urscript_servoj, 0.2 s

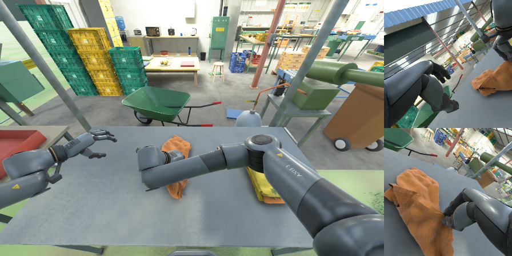R joints 72 15 -88 99 46 -108 142, 474 84 118, 1 0 -100, 74 -68 1, 0, tips 15 37 124, 24 49 125, 6 50 126, -13 48 121. L joints -52 97 15 114 35 26 41, 497 371 231, 46 -34 -82, -67 48 -57, 60, tips 17 -8 124, 27 -85 124, 6 -85 124, -16 -85 121. Torso joints 708. Base. Head 0 42. Camera 134 0 670, 74 0 -67, 0 -100 0
servoj([1.2519, 0.2589, -1.5417, 1.7349, 0.8075, -1.8874, 2.4854]) # right
rq_move(255) # right
set_thumb([0.015, 0.037, 0.124]) # right
set_index([0.024, 0.049, 0.125]) # right
set_middle([0.006, 0.050, 0.126]) # right
set_ring([-0.013, 0.048, 0.121]) # right
servoj([-0.9040, 1.7015, 0.2547, 1.9977, 0.6091, 0.4581, 0.7171]) # left
rq_move(96) # left
set_thumb([0.017, -0.008, 0.124]) # left
set_index([0.027, -0.085, 0.124]) # left
set_middle([0.006, -0.085, 0.124]) # left
set_ring([-0.016, -0.085, 0.121]) # left
set_torso([0.708])
set_base([0.000, 0.000, 0.0000])
set_head([-0.0014, 0.7327])

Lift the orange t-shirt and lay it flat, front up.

servoj([1.2603, 0.2630, -1.5407, 1.7378, 0.8058, -1.8859, 2.4714]) # right
set_thumb([0.023, 0.078, 0.101]) # right
set_index([0.022, 0.026, 0.112]) # right
set_middle([0.006, 0.035, 0.117]) # right
servoj([-0.9008, 1.7011, 0.2529, 1.9996, 0.6089, 0.4601, 0.7136]) # left
rq_move(95) # left
set_middle([0.006, -0.086, 0.124]) # left
set_base([0.000, 0.000, -0.0001])
